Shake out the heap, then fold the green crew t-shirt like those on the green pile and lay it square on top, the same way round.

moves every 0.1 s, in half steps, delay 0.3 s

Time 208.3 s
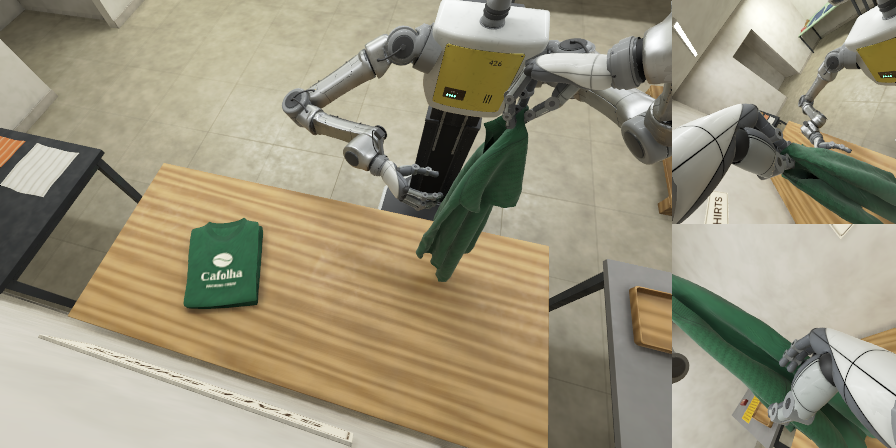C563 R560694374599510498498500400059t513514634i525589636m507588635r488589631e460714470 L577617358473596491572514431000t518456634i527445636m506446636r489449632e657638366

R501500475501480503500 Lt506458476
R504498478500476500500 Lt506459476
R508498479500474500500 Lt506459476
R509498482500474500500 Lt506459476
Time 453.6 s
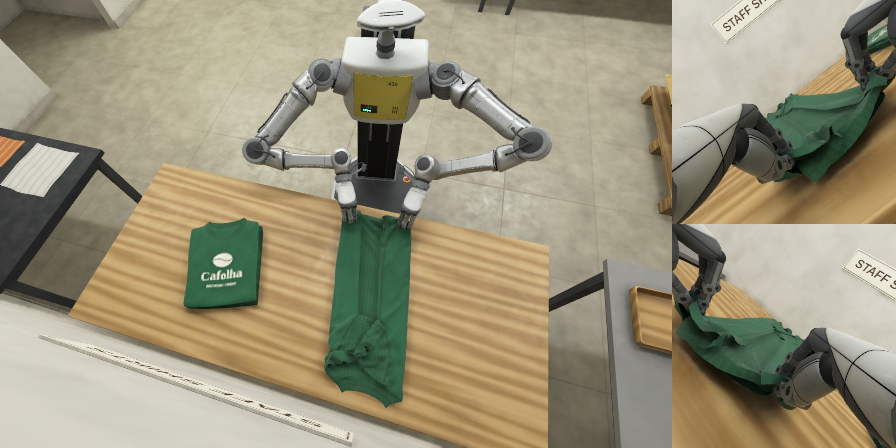C563 R502791402505591460510459409000t517540634i526554636m508556638r489552632e409759463 L550791395484591463536540584000t518455633i526446636m507449635r489449632e648721430

Rt506541478 Lt505464479
Rt506541478 Lt505463479
Rt506541478 Lt505464479
Rt506541478 Lt505464479
Rt506541478 Lt505464479
Rt506541478 Lt505464479
Rt506541478 Lt505464479
Rt506541478 Lt505464479
Rt506541478 Lt505465480
Rt506541478 Lt504465480
Rt506541478 Lt504465480
Rt506541478 Lt504465480
Rt506541478 Lt505465479
Rt506541478 Lt504465480
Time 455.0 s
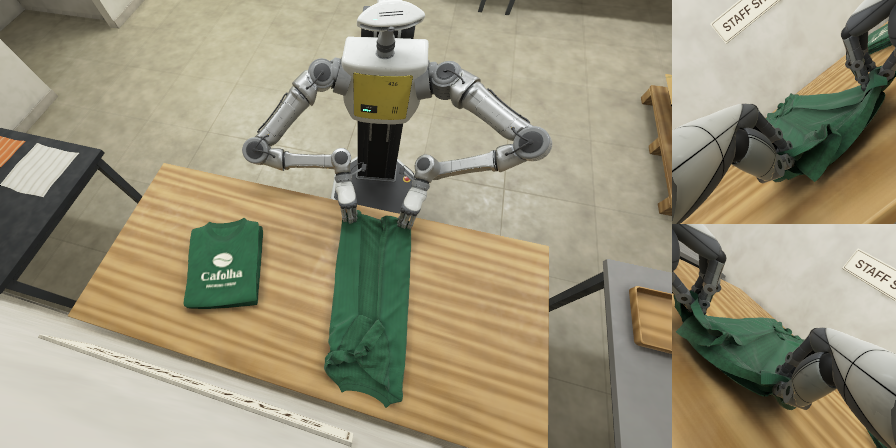C563 R502791402505591460510459409000t517540634i526554636m508556638r489552632e410759463 L550791395484591463536540584000t518454632i527446636m507449635r489449632e648721430

Rt506541478 Lt504465480
Rt506541478 Lt504465480
Rt506541478 Lt504465480
Rt506541478 Lt505465479
Rt506541478 Lt504465480
Rt506541478 Lt504465480
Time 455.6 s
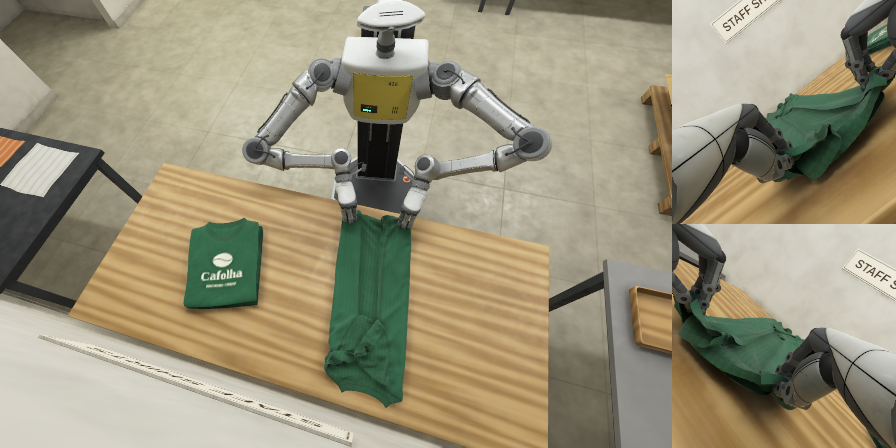C563 R502791402505591460510459409000t517540634i526554636m508556638r489552632e410759463 L550791395484591463536540584000t518454632i527446636m507449635r489449632e648721430

Rt506541478 Lt504465480
Rt506541478 Lt504465480
Rt506541478 Lt504465480
Rt506541478 Lt504465480
Rt506541478 Lt504465480
Rt506541478 Lt504465480
Rt506541478 Lt504465480
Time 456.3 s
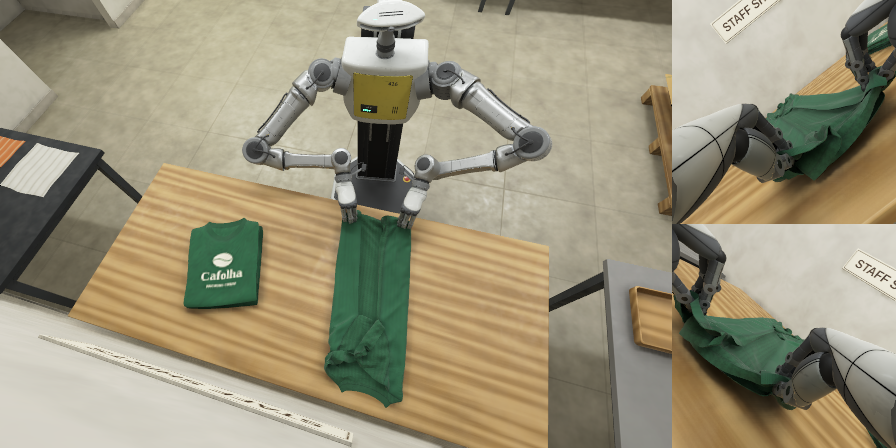C563 R502791402505591460510459409000t517540634i526554636m508556638r489552632e409759463 L550791395484592463536540584000t518454632i527445636m507449635r489449632e648721430

Rt506541478 Lt504465480
Rt506541478 Lt504465480
Rt506541478 Lt504465480
Rt506541478 Lt504465480
Rt506541478 Lt504465480
Rt506541478 Lt504465480
Rt506541478 Lt504465480
Rt506541478 Lt504465480
Rt506541478 Lt504465479
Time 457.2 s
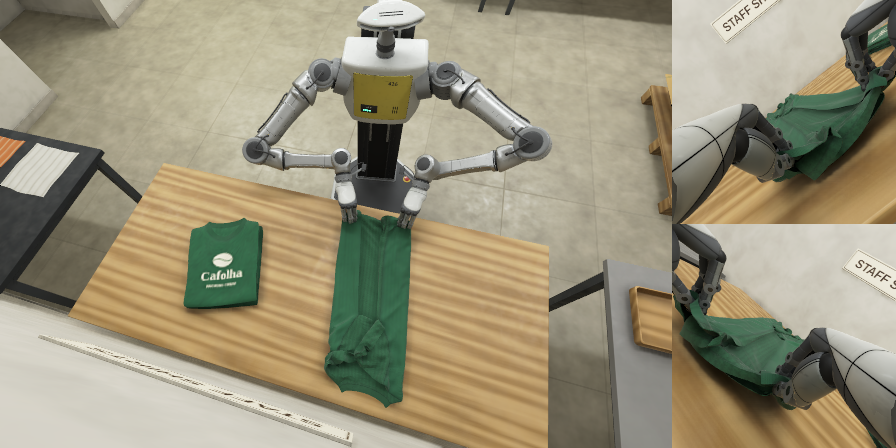C563 R502791402505591460510459409000t517540634i526554636m508556638r489552632e410759463 L550791395484591463536540584000t518454633i527445636m507449635r489449632e648721430

Rt506541478 Lt504465479
Rt506541478 Lt504465480
Rt506541478 Lt504465480
R499496502t506541478 L501496503t504465480
R499480504506500500500t506541478 L503480503505500498500t504465480
R495462507512500502500t506541478 L504462506512500496500t504465480
R494454510516500502500t506541478 L506452507516500493500t505465479
R494454510516500502500t506541478e495444481 L505452508516500493500t504465479
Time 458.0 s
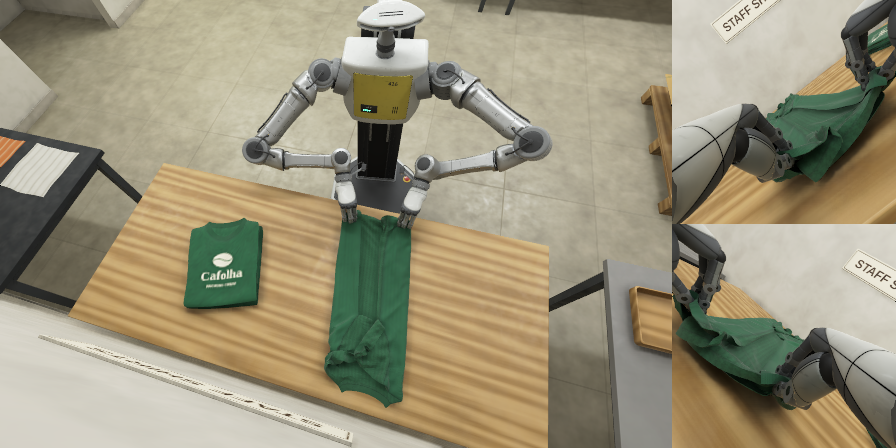C563 R502790402505592461510461409000t517540634i526554636m508556638r489552632e409758462 L550790395485592464536539585000t518454633i527445636m507449635r489449632e649720430

R496454509516500502500t506541478 L505454508514500492500t504465479
R496452509516500502500t506541478 L505454508514500492500t504465479
R498452510518500503500t506541478 L505452510516498493500t504465480e493430512
R499450513518500503500t506541478 L502450511517498494500t504465480e486414514
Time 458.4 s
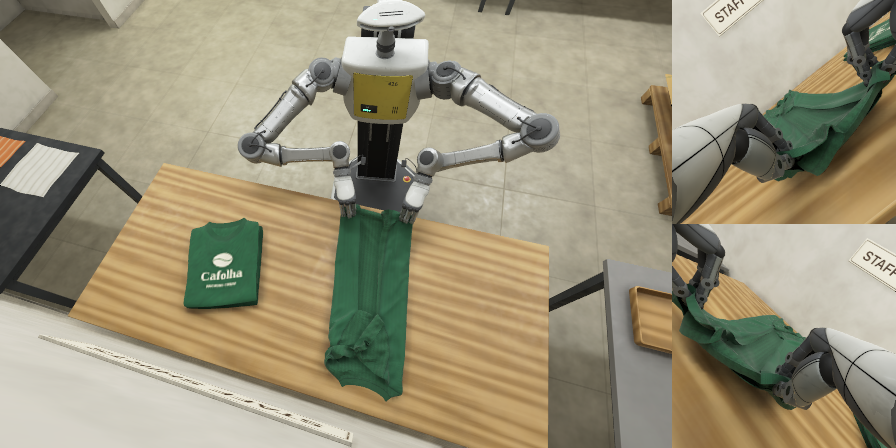C563 R501780404504596472511471405000t517540634i526554636m508555637r489552632e408748458 L551780397489596474538528588000t518454632i527445636m507449635r489449632e650708432

R501450513518502503500t506541478 L499450513517498494500t504465480e463380518
R502450511518502503500t506541478 L499450513516496491500t504465480e455364523
R502450511518502503500t506541478 L502448511516496491500t504465480e458378531
R502450511518502503500t506541478 L502450511518496492500t504465480e470406533
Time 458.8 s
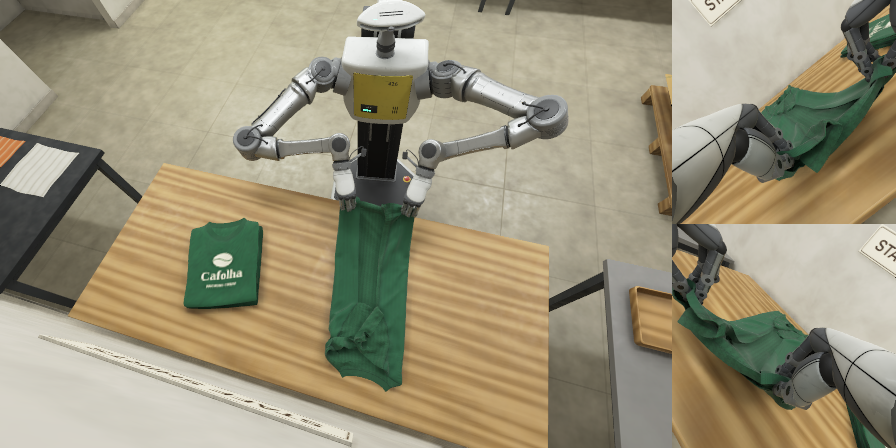C563 R500771407502599484511484402000t517541634i526554636m508555638r489552632e409736455 L552771399493599485538516591000t518454632i527445636m507449635r489449632e647690435

R502448516521502502500t506541478 L502448516521496491500t504465480e473418537
R504446519525502503500t506541478 L501448520523496490500t504465480e470420538
R503444520527502502500t506541478 L500444522525496490500t504465480e467420541
R505450521525502503500t506541478 L500450522523494492500t504465480e469432537
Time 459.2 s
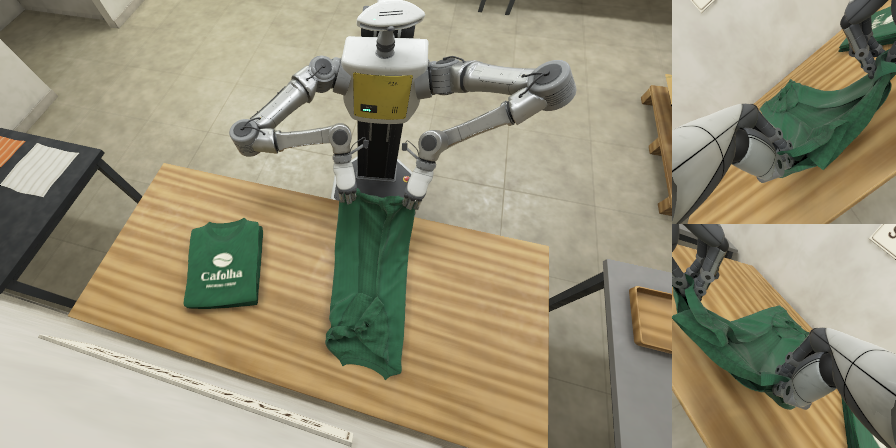C563 R501760409500600498510498400000t517541634i526554636m508555638r489552632e411725451 L553761402499600498536502593000t518454632i527445636m507449635r489449632e641669442

R503470514516500502500t506541478 L501468515513496494500t504465480e478458524
R502490507t506541478 Lt504465479e488484508
Rt506541478 L500500500503500499500t504465480
Rt506541478 Lt504465480
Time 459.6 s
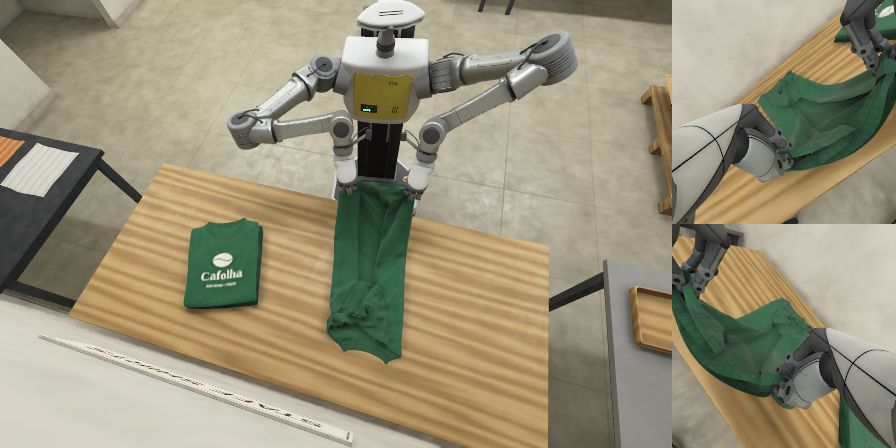C563 R501751414499599513508513401000t517541634i526554636m508555638r489552632e413714450 L553751406504599512533487594000t518454632i527445636m507449635r489449632e635656449

Rt506541478 Lt504465480
Rt506541478 Lt504465480
Rt506541478 Lt504465480
Rt506541478 L501502503t504465480
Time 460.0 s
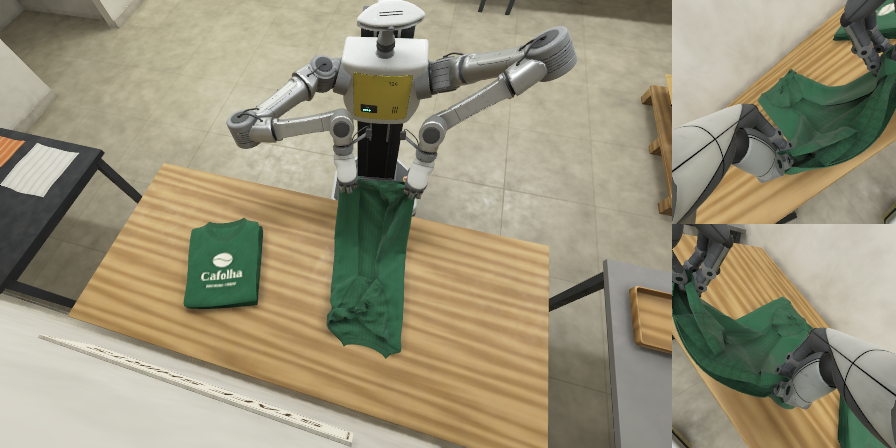C563 R501751414499599514509514401000t517541634i526554636m508555638r489552632e413714450 L553751406504599513533486593000t518453632i527445636m507449635r489449632e635655449

Rt506541478 Lt504466480
Rt506541478 Lt504466480
Rt506541478 Lt504466480
Rt506541478 Lt504465480
Rt506541478 Lt504466480
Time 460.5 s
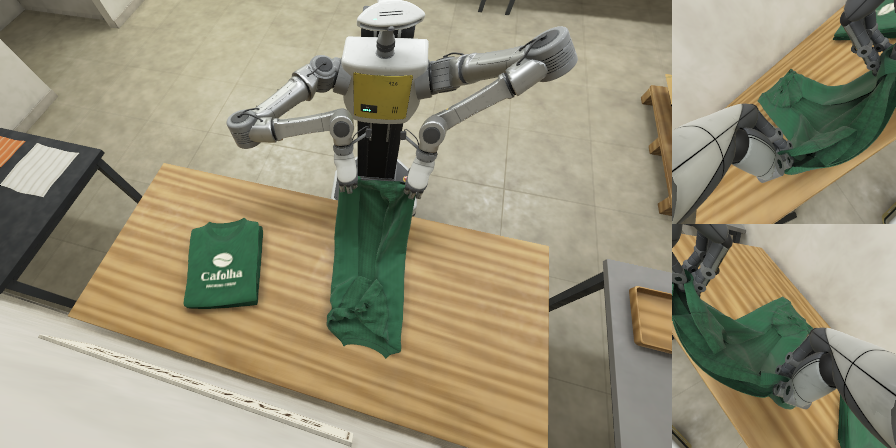C563 R501751414499599514509514401000t517541634i526554636m508555638r489552632e413714450 L553751406504599513533486593000t518453632i527445636m507448635r489449632e635656449

Rt506541478 Lt504465480
Rt506541478 Lt504466480
Rt506541478 Lt504466480
Rt506541478 Lt504466480
Rt506541478 Lt504465480
Rt506541478 Lt504465480
Rt506541478 Lt504466480
Rt506541478 Lt504466480
Rt506541478 Lt504466480
Rt506541478 Lt504466480
Rt506541478 Lt504466480
Rt506541478 Lt504466480
Rt506541478 Lt504466480
Rt506541478 Lt504466480
Rt506541478 Lt504466480
Rt506541478 Lt504466480
Rt506541478 Lt504465479
Rt506541478 Lt505464479
Rt506541478 Lt505464479
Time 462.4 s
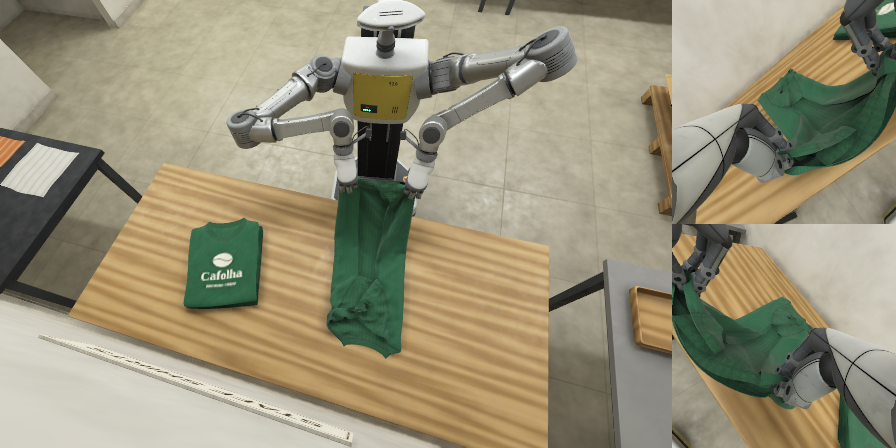C563 R501751414499599514509514401000t517541634i526554636m508556638r489552632e413714450 L553751406504599513533486593000t518454633i527446636m507449635r489449632e635656449

Rt506541478 Lt505465479
Rt506541478 Lt504465479
Rt506541478 Lt504465480
Rt506541478 Lt504465480
Rt506541478 Lt504465480
Rt506541478 Lt504465480
Rt506541478 Lt504465480
Rt506541478 Lt504466480
Rt506541478 Lt504465480
Rt506541478 Lt504465480
Rt506541478 Lt504465480
Rt506541478 Lt504465480
Rt506541478 Lt504465480
Rt506541478 Lt504465480
Rt506541478 Lt505465479m498513493
Rt506541478 Lt504465479
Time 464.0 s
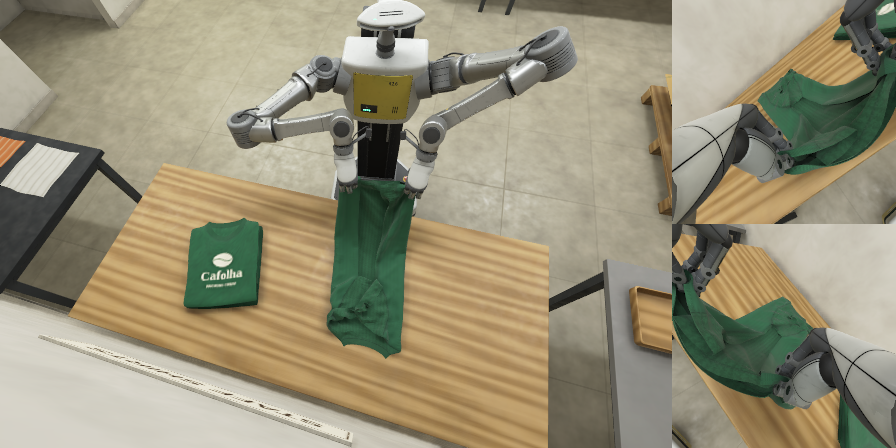C563 R501751414499599514509514401000t517541634i526554636m508556638r489552632e413714450 L553751406504599513533486593000t518454632i527445636m507448635r489449632e635656449

Rt506541478 Lt504465480
R501496498t506541478 L501496496t504465480
R499486485502502501500t506541478 L507486481t504465480
R498478471t506541478 L515478467503498499500t504465480
R498474467503502499500t506541478 L517476462t504465480e508506501
R498474467503502499500t506541478 L515474461503498499500t504465480e512514496
R498474467502502501500t506541478 L517474462503498497500t504465480
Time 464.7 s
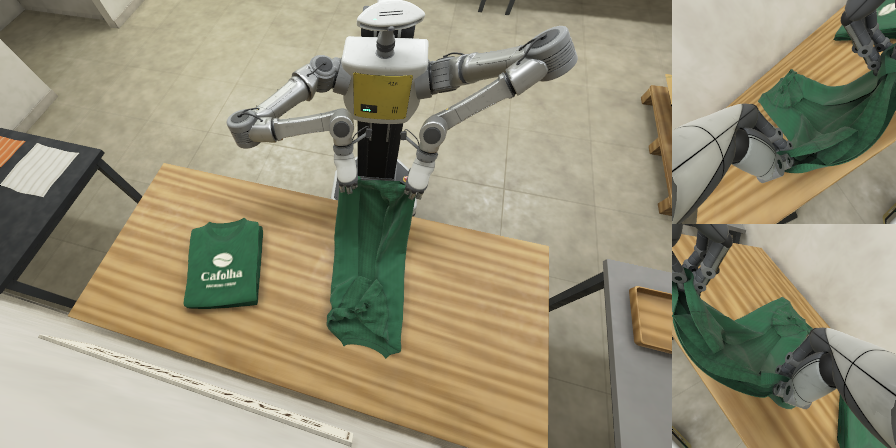C563 R501749411499599515508515401000t517541634i526554636m508556638r489552632e414712449 L554749404504599514533486593000t518454632i527445636m507449635r489449632e635655450

R497478473502502501500t506541478 L514478469t504465480
R499486487t506541478 L506488483t504465479
Rt506541478 L501496496t504465480
Rt506541478 Lt504465480
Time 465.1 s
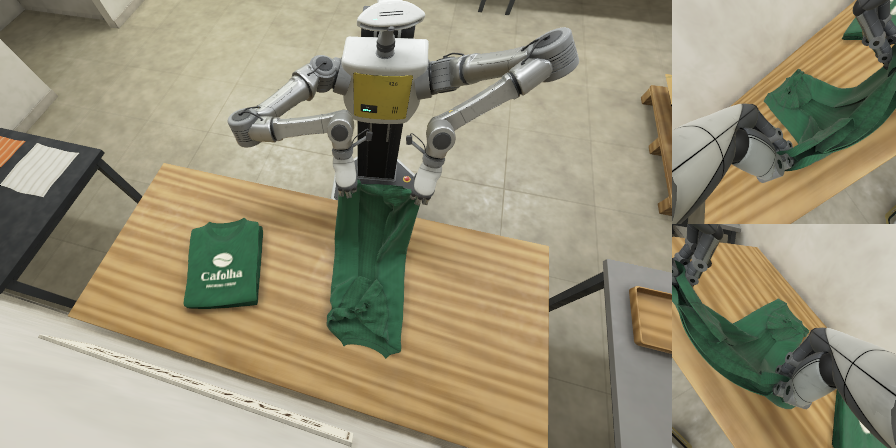C563 R501744404499599517507517402000t517541634i526554636m508556638r489552632e416710448 L558744395506598517531483594000t518454632i527445636m507449635r489449632e637656450

Rt506541478 Lt504465480
Rt506541478 Lt504465480
Rt506541478 Lt504465480
Rt506541478 Lt504465480 B502500500
